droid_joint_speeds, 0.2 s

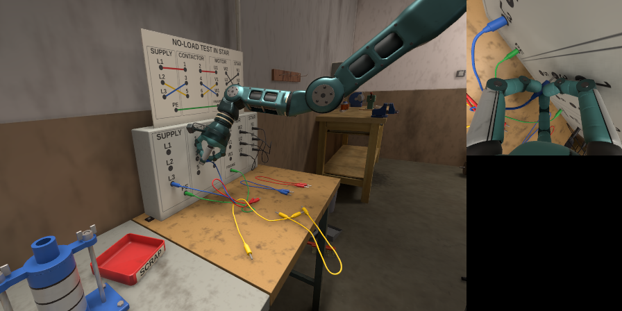R joints -7 43 55 32 -81 58, 705 126 162, 58 -1 -81, 38 -88 28, 6, tips 0 -14 137, 6 3 133, -12 7 137. Torso joints 721. Base. Camera 194 667 381, 55 -79 -27, -82 -57 -4

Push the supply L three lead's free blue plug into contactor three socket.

[0.01, 0.04, -0.08, 0.00, 0.03, -0.03, 1.00, 0.000, 0.000, 0.000, 0.000, 0.000, 0.000, 0.000, 0.000, 0.000, 0.000, 0.000, 0.000, 0.00]
